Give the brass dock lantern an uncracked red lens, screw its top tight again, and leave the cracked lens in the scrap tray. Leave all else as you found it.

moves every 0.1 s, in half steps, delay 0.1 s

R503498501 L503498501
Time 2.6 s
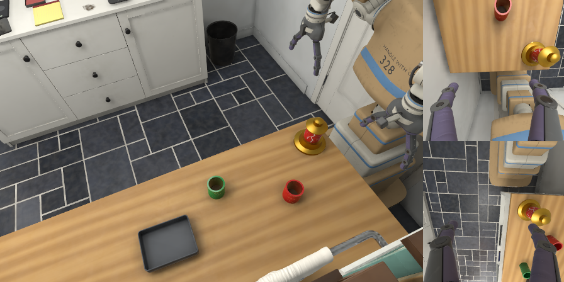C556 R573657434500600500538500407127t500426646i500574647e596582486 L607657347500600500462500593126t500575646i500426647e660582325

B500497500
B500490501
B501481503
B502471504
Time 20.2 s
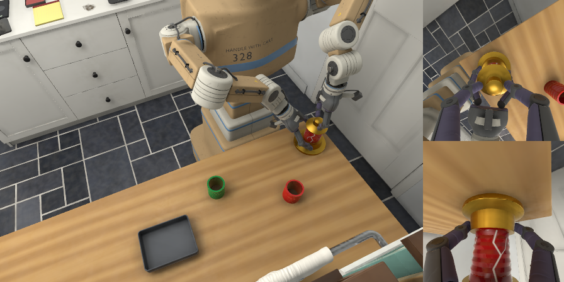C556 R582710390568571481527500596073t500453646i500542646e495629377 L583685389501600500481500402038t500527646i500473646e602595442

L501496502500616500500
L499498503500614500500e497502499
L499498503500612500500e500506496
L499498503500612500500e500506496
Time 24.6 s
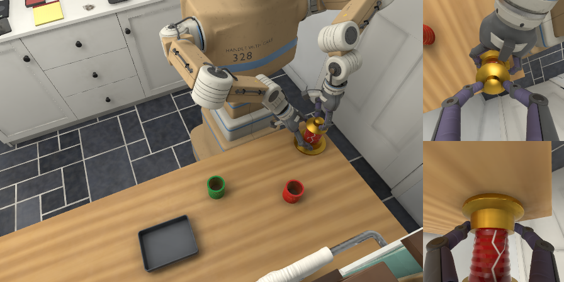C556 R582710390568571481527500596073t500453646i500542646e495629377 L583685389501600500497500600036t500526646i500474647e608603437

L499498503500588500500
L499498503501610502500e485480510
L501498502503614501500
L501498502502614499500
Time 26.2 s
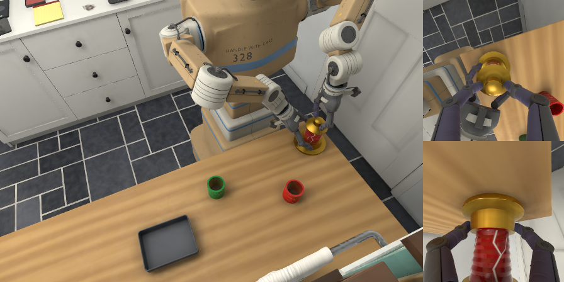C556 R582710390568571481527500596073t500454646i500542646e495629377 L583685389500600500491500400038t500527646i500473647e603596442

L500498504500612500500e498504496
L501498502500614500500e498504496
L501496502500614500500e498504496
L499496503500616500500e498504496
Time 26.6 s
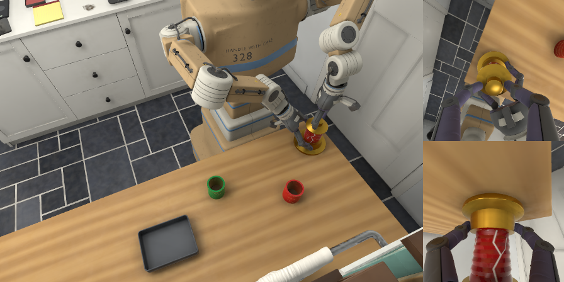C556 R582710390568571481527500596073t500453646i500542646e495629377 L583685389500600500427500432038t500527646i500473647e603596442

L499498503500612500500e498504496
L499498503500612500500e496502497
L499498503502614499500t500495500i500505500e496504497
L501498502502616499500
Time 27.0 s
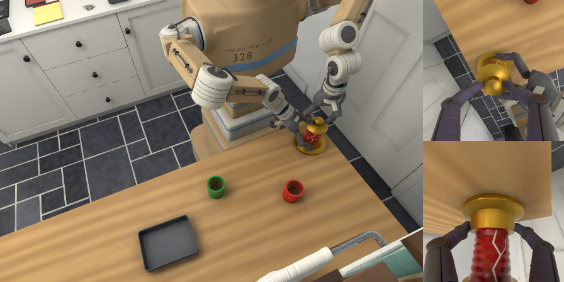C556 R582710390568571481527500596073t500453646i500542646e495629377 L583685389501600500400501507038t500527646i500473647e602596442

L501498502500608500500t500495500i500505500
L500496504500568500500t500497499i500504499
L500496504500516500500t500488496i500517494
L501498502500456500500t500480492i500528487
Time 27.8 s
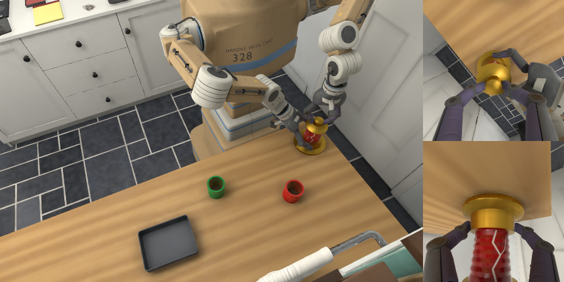C556 R582710390568571481527500596073t500454646i500542646e495629377 L583685389500600500400500505025t500522645i500480646e603596441

L500496500499386498500t500479492
L502496499499384498500
L502496499497384499500
L503496501497388499500t500480492i500528488
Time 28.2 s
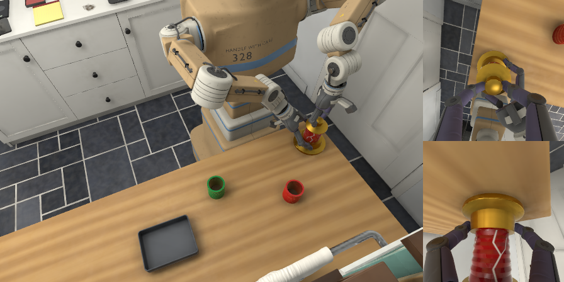C556 R582710390568571481527500596073t500454646i500542646e495629377 L582685389500600500429500430025t500521645i500480646e606601439

L504496500499384498500t500481492i500527488e501514493
L504496500500386500500t500481493i500526489e495502498
L504496500499386498500t500482493e496498500
L505496502499386498500i500525489e499502498
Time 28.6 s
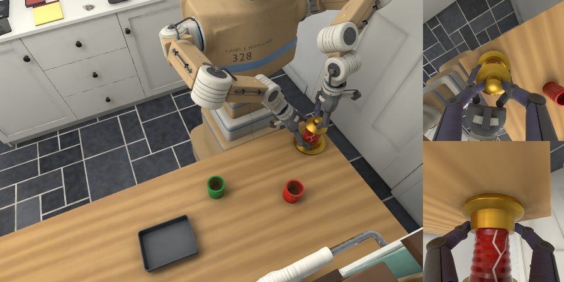C556 R582710390568571481527500596073t500454646i500542646e495629377 L582685389500600500505500400025t500521645i500480646e607603438

L505496502499386498500t500483494i500525490e497502499
L504496505500386500500i500524490e498500501
L505496506499386498500e501500502
L505496506499386498500t500484494i500523491e499502498
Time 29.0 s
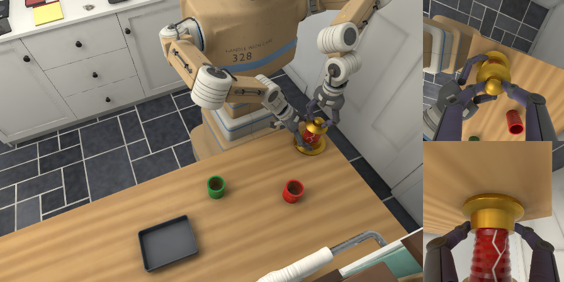C556 R582710389568571481527500596073t500453646i500542646e494629377 L582685388500600500578500437025t500521646i500479646e607603438

L505498506499386498500e499502498
L503498507500386500500t500485494i500522491e497502499
L503496507500386500500i500521492e497502499
L503496507500386500500t500486495e499502498
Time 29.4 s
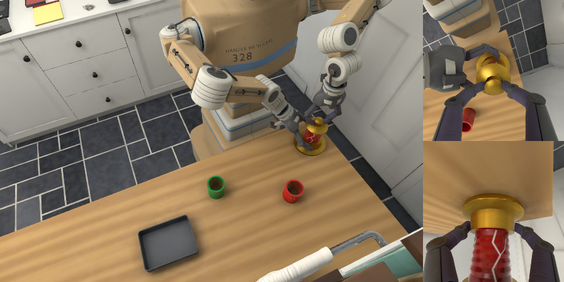C556 R582710389568571481527500596073t500453646i500542646e495629377 L583685388500600500599500515025t500521646i500479646e607603438

L502498508500384500500e499502498
L502498508500384500500e496504497
L499496507500384500500e496506497
Rt500538491i500446481 L499496507500386500500e496506495
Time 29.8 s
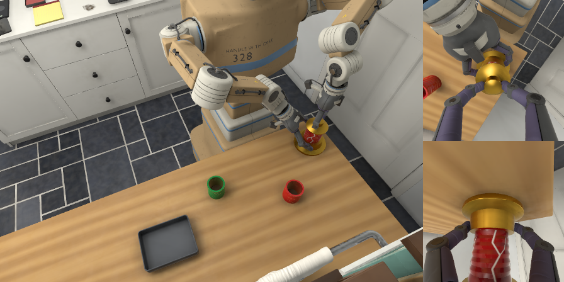C556 R582710389568571481527500596073t500453646i500542646e495629377 L583685388500600500554500584026t500520646i500478646e607603438

L499496507500394500500t500490497i500517495
L498498505500432500500t500497499i500506499
L498498505500472500500t500501500i500499500
Lt500503500i500497500
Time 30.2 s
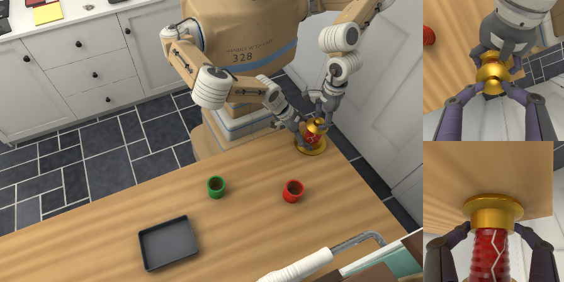C556 R582710390568571481527500596073t500453646i500542646e495629377 L583685389500600500496500600027t500521646i500478647e608604437

Lt500504500i500496500
hold
hold
L501498502500548500500t500502500
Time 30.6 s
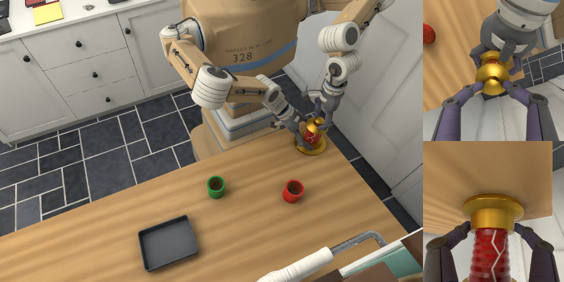C556 R582710390568571481527500596073t500453646i500542646e495629377 L583685389500600500495500600035t500525646i500474647e608604437

L501498502500594500500e487482506
L499496503500614500500
L500496504500614500500t500501500
R499498503 L499498503500614500500
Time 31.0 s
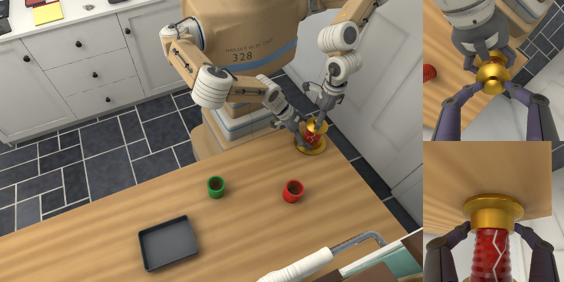C556 R582710390568571481527500596073t500453646i500542646e495629377 L583685389501600500556500583037t500527646i500473647e606601438

L499498503500612500500
L499496503502614499500e478482510
L501496502502616499500
L501496502500614500500e490494503
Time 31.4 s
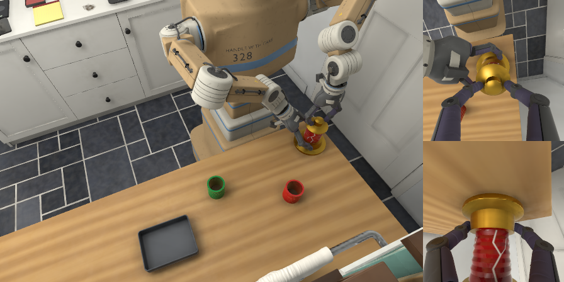C556 R582710390568571481527500596073t500453646i500542646e495629377 L583685389501600500599499514038t500527646i500473647e604597441

L501498502501614502500
L499498503501614502500e499504498
L499496503500612500500e500506496
L499496503500612500500e502506495
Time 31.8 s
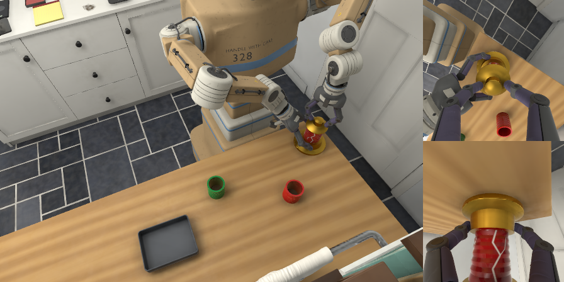C556 R582710390568571481527500596073t500453646i500542646e494629377 L583685389500600500577500436038t500527646i500473647e602596442

L501498502500616500500
L499498503500612500500e496502497
L499498503500614500500e498506496
L499498503500614500500e500508496
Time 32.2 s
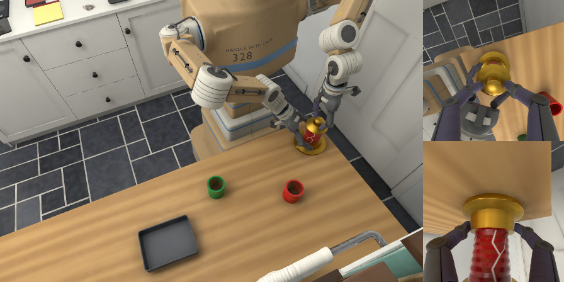C556 R582710390568571481527500596073t500453646i500542647e495629377 L583684389500600500504500400038t500527646i500473647e602595442

L502498504500614500500e498504496
L501496502500614500500e496502497
L501496502500614500500e496502497
L499498503500614500500e498504496
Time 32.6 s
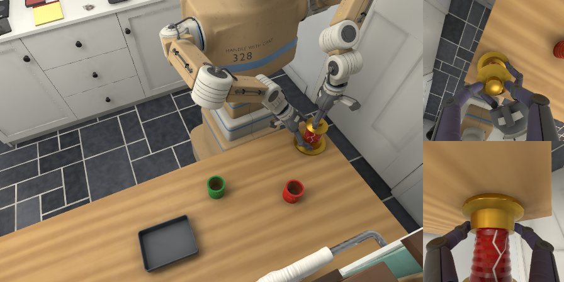C556 R582710390568571481527500596073t500453646i500542647e494629377 L583685389501600500428500431038t500527646i500473647e602596442

L500498504500614500500e498504496
L500498504500614500500e500506496
L501498502500612500500t500495500i500505500
L501498502502614499500e491498500
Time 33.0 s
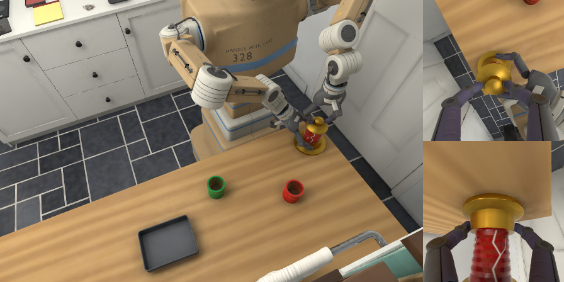C556 R582710390568571481527500596073t500453646i500542647e494629377 L583685389500600500400500506037t500527646i500473647e602596442

L499496503502608499500t500495500i500505500
L499498503501566502500t500497499i500505498
L501498502500516500500t500489496i500517494
L501498502500456500500t500481492i500528487
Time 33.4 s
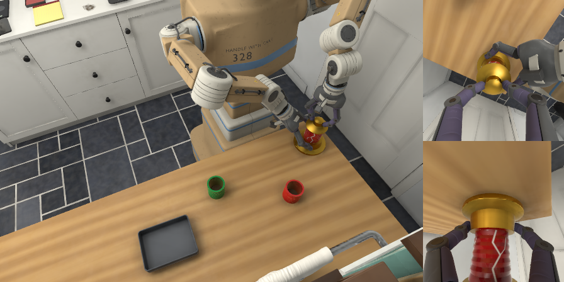C556 R582710390568571481527500596073t500453646i500542647e495629377 L583685389500600500422500563028t500523646i500478646e601594443

L499496503498410501500t500478491i500530486
L499496503498390501500t500477491i500530486
L501496502499388498500
L500496500499386498500t500478491
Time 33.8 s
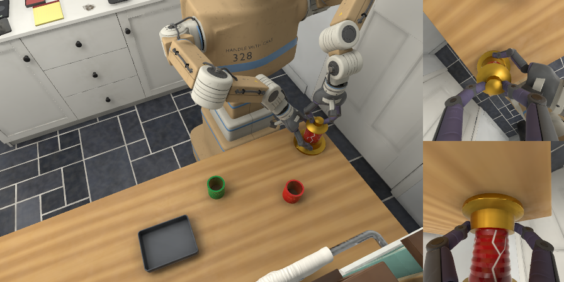C556 R582710390568571481527500596073t500453646i500542647e494629377 L583685389500600500400500505025t500522645i500480646e603596441

L500496500497384499500t500479492i500529487
L502496499497384499500
L502496499500386500500t500481493i500528488
L502496499500386500500i500527489
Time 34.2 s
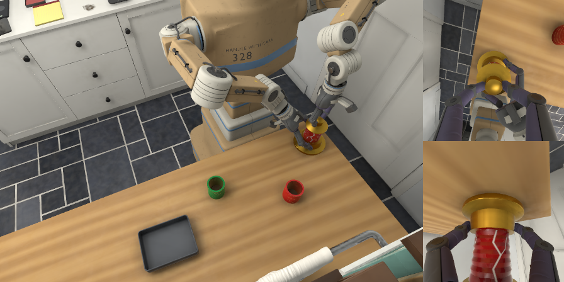C556 R582710390568571481527500596073t500453646i500542647e494629377 L582685389500600500430500429025t500521645i500480646e606601439

L504496500497386499500t500483493i500526489e502510495
L504496500497388499500t500484494i500524490e497500499
L504496500499384498500t500485495i500523491e496498500
L505496502499386498500t500486495i500522491e495500498
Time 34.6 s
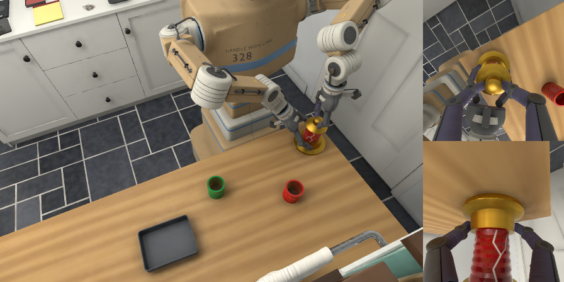C556 R582710390568571481527500596073t500454646i500542647e494629377 L582684389500600500505500400025t500521645i500479646e607603438

L505496502499384498500i500521492e497502499
L506496504497386499500t500487495i500520492e500502500
L504496505497386499500e500500500
L504496505500384500500i500519493e497502499
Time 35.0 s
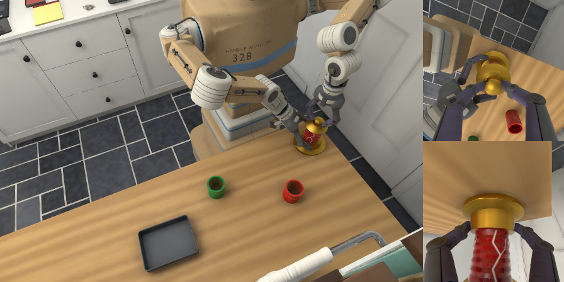C556 R582710390568571481527500596073t500453646i500542647e494629377 L582684388501600500578499438026t500521646i500479646e607603438

L504496505500386500500e496502497
L503496507500386500500e497500499
L503498507499386498500e497500499
L503496507500384500500e496502497
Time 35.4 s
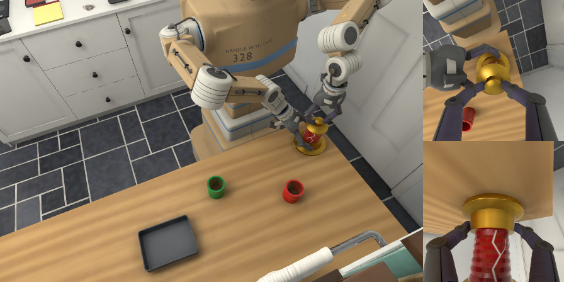C556 R582710389568571481527500596073t500453646i500542647e494629377 L583684388500600500599500517026t500521646i500479646e607603438

L502496508500386500500i500521492e498504496
L501496506500386500500e495502498
L501496506500386500500t500487495i500522491e495502498
L501496506500384500500e498506496
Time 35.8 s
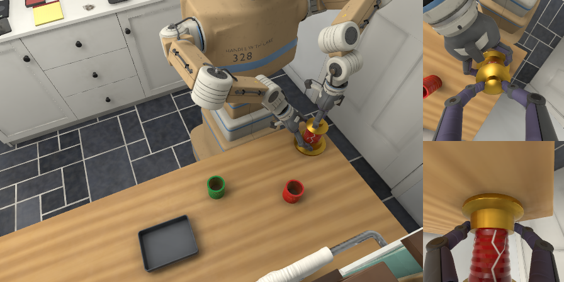C556 R582710389568571481527500596073t500453646i500542647e494629377 L583684388500600500554500584026t500521645i500479646e607602438

L501496506500392500500t500490496i500517494
L501496506500432500500t500497499i500506498e498506496
L501496506500472500500t500501500i500499500
Lt500503500i500497500
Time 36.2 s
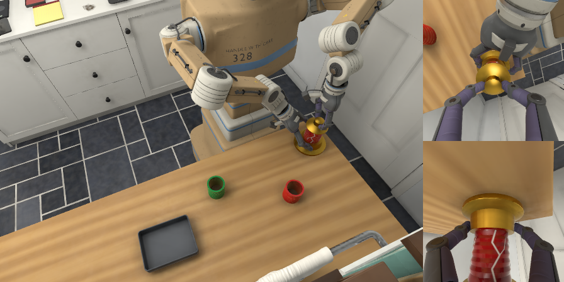C556 R582710389568571481527500596073t500453646i500542647e494629377 L583684388500600500494500600027t500521646i500478646e607603437

L500498504t500505500i500496500
Lt500504500
Lt500502500
L499498503500508500500t500501500
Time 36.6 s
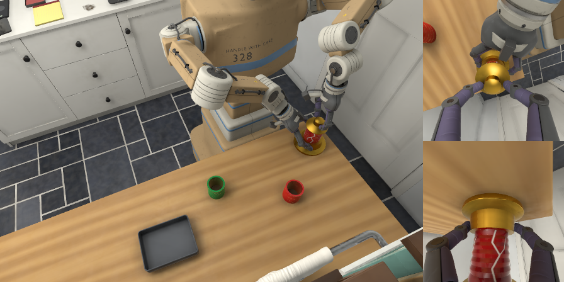C556 R582710389568571481527500596073t500453646i500542647e494629377 L583684389500600500494500600036t500526646i500474647e607603438

L499498503500546500500t500501500
L499498503500588500500
L501498502500608500500
L499498503500614500500
